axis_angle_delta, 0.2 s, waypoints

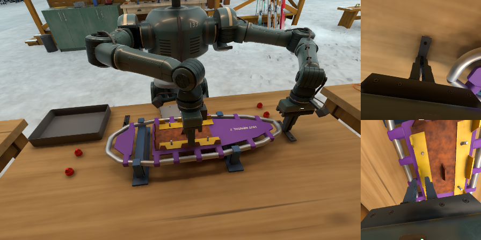R 542 -17 114, 0 1 -100, -100 -1 0, 21. L 455 373 29, 0 0 -100, 0 -100 0, 7. Base. Camera 917 -69 501, -77 5 -64, 10 99 -4

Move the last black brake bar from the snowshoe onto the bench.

right position: 0.0 0.0 -1.3; rotation: -0.27 0.82 0.51 0.1
left position: 0.0 0.0 -0.7; rotation: 0.33 0.85 0.42 0.1; gripper: 0.0
base: 0.0 0.0 0.0
